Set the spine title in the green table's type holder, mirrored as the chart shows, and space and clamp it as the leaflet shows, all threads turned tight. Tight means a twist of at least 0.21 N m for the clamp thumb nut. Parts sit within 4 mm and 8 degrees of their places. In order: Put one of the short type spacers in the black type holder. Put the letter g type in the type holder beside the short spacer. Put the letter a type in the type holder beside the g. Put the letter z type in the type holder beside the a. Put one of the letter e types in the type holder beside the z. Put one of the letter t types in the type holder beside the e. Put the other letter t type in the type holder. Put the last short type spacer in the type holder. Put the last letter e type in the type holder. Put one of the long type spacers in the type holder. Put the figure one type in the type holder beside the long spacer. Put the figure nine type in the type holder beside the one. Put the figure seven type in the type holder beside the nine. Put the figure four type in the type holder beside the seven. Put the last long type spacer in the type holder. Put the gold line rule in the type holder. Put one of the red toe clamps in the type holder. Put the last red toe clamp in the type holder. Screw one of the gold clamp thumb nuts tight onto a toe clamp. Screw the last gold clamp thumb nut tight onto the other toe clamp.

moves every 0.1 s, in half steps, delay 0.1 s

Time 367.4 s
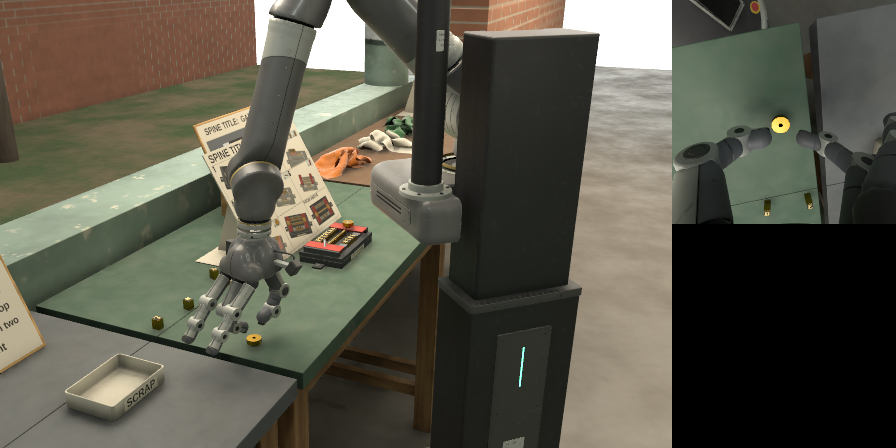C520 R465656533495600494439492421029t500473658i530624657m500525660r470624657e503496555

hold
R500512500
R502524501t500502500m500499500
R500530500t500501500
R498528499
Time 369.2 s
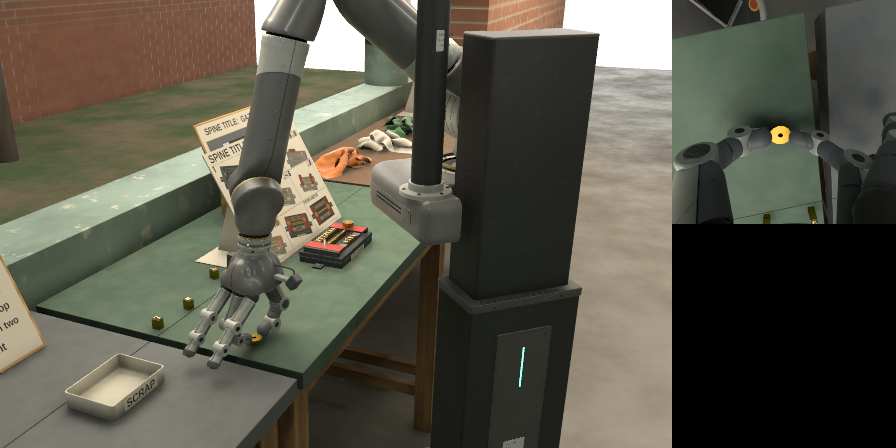C520 R465662533495600494439492421019t500473658i530624658m500516660r470624658e499501553

Ri500494505m500495498r500493506
Ri500495504r500495504
Ri500494504r500494504
Ri500495504m500494497r500497502
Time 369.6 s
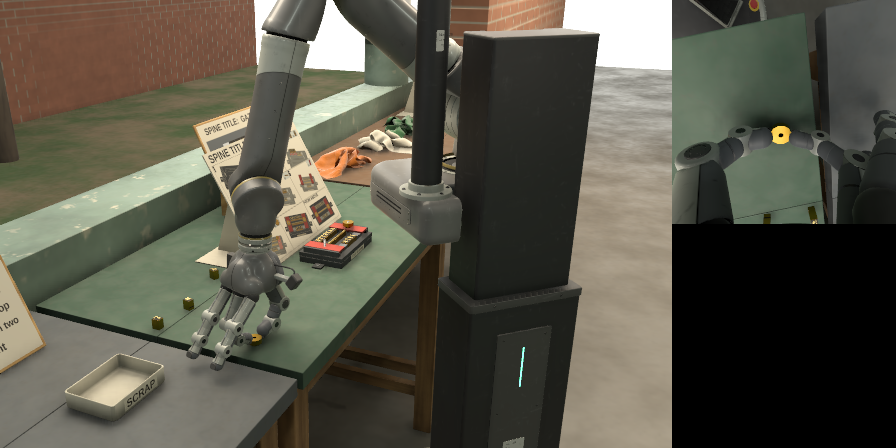C520 R465662533495600494439492421019t500474658i530616663m500516660r470616664e499501553

R500498500i500496503r500497502
R500492500
R500478500
R501460503t500505498i500497502m500493497r500497502
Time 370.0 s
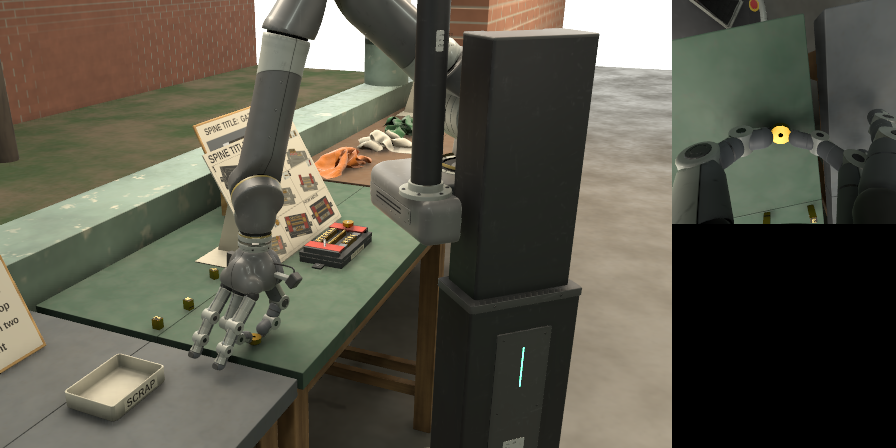C520 R465661533495600494439492421018t500474658i530612667m500516660r470612667e499500554

R502440510500496500500t500506497i500495503m500492496r500495503
R508428523500492500500t500507497i500494504m500491496r500495503
R517426551500480500500i500494504m500490496r500494503e554446556
R525432578501470498500t500508497i500494503m500489495r500494504e555448574
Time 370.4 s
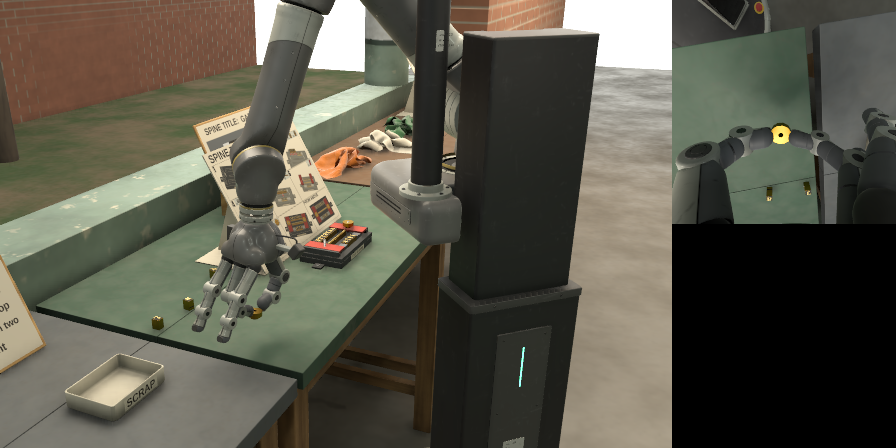C520 R466647536495600493443492418018t500475658i530607670m500516660r470607670e507491559

R531452594499464497500t500508496i500495503m500488494r500493504e545462583
R533474601501462498500i500494503r500493503e532476581
R533490606500460500500i500494503r500495502e525486578
R532496607500460500500r500496502
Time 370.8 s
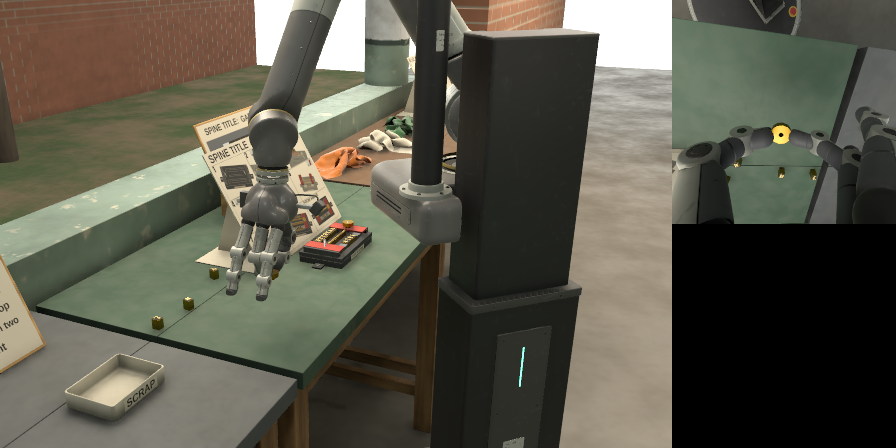C520 R473638557497600492468492405018t500475659i530600674m500516661r470598674e518482576

R535498606501460498500
R535500606501460498500
R536502609501458498500i500498501r500498501
R535500611500458500500
